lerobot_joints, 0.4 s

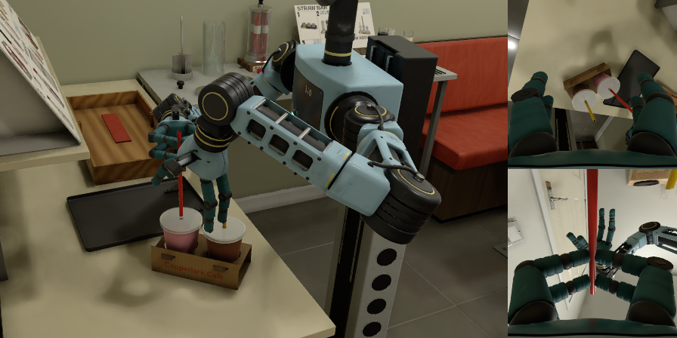R joints 36 17 -43 109 -86 43 48, 425 137 287, 4 100 0, -100 4 0, 2, tips 19 -9 108, 19 9 109, -19 9 108, -19 -9 108. L joints 87 80 -62 118 -75 92 -9, 428 285 271, 22 -27 -94, 60 -72 35, 112, tips 19 65 131, 19 -66 132, -19 -66 131, -19 66 131. Torso joints 685. Base. Camera 544 1107 769, -24 -85 -47, -97 24 5
{"right_j1.pos": 36.5, "right_j2.pos": 17.3, "right_j3.pos": -42.8, "right_j4.pos": 109.1, "right_j5.pos": -86.5, "right_j6.pos": 43.2, "right_j7.pos": 48.0, "right_grip.pos": 2, "right_thumb_x.pos": 18.6, "right_thumb_y.pos": -8.8, "right_thumb_z.pos": 108.1, "right_index_x.pos": 18.6, "right_index_y.pos": 9.3, "right_index_z.pos": 108.5, "right_middle_x.pos": -18.6, "right_middle_y.pos": 9.0, "right_middle_z.pos": 108.5, "right_ring_x.pos": -18.6, "right_ring_y.pos": -9.0, "right_ring_z.pos": 108.1, "left_j1.pos": 86.6, "left_j2.pos": 79.9, "left_j3.pos": -62.4, "left_j4.pos": 117.8, "left_j5.pos": -75.3, "left_j6.pos": 91.6, "left_j7.pos": -9.3, "left_grip.pos": 100, "left_thumb_x.pos": 18.6, "left_thumb_y.pos": 65.4, "left_thumb_z.pos": 130.9, "left_index_x.pos": 18.6, "left_index_y.pos": -66.0, "left_index_z.pos": 131.5, "left_middle_x.pos": -18.6, "left_middle_y.pos": -65.6, "left_middle_z.pos": 131.0, "left_ring_x.pos": -18.6, "left_ring_y.pos": 65.5, "left_ring_z.pos": 131.1, "t1.pos": 685.4, "forward.pos": 0.0, "left.pos": 0.0, "turn_left.pos": 0.0}

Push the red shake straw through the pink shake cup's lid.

{"right_j1.pos": 35.6, "right_j2.pos": 17.4, "right_j3.pos": -43.0, "right_j4.pos": 108.7, "right_j5.pos": -86.1, "right_j6.pos": 43.1, "right_j7.pos": 46.6, "right_grip.pos": 0, "right_thumb_x.pos": 18.6, "right_thumb_y.pos": -4.6, "right_thumb_z.pos": 105.7, "right_index_x.pos": 18.6, "right_index_y.pos": 0.9, "right_index_z.pos": 102.3, "right_middle_x.pos": -18.6, "right_middle_y.pos": 0.8, "right_middle_z.pos": 102.2, "right_ring_x.pos": -18.6, "right_ring_y.pos": -1.9, "right_ring_z.pos": 103.8, "left_j1.pos": 86.6, "left_j2.pos": 79.9, "left_j3.pos": -62.4, "left_j4.pos": 117.8, "left_j5.pos": -75.3, "left_j6.pos": 91.6, "left_j7.pos": -9.3, "left_grip.pos": 100, "left_thumb_x.pos": 18.6, "left_thumb_y.pos": 65.4, "left_thumb_z.pos": 130.9, "left_index_x.pos": 18.6, "left_index_y.pos": -65.9, "left_index_z.pos": 131.6, "left_middle_x.pos": -18.6, "left_middle_y.pos": -66.0, "left_middle_z.pos": 131.5, "left_ring_x.pos": -18.6, "left_ring_y.pos": 65.3, "left_ring_z.pos": 131.6, "t1.pos": 685.4, "forward.pos": -0.1, "left.pos": 0.0, "turn_left.pos": 0.0}
